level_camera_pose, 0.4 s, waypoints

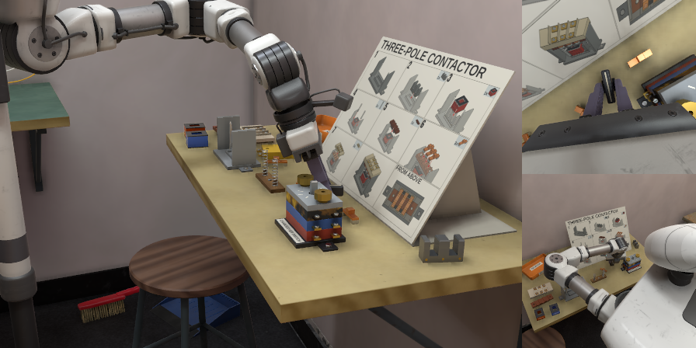R 109 391 1075, 38 93 -2, -5 0 -100, 22. Base. Camera 424, 0 32 95, 100 0 0
R527598519538593498495500400022 B500500500

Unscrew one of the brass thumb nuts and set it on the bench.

R527591519537593498483504401022
